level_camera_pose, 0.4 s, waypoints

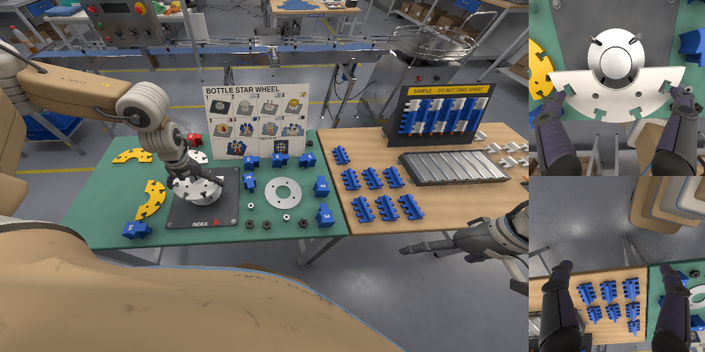R 413 450 90, 0 100 0, -99 0 12, 126, tips 0 -74 146, 0 74 147. L -228 502 316, -1 100 9, 100 0 6, 126, tips 0 85 140, 0 -84 140. Base. Head 17 54. Camera 621, 0 82 58, 100 0 0
R603612272500600500401500512126t500500500i500500500 L443626329499600509600500506126t500500500i500500500 B500500500 E500500

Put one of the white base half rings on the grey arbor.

L443627329499600509600500506126t500490505i500516506
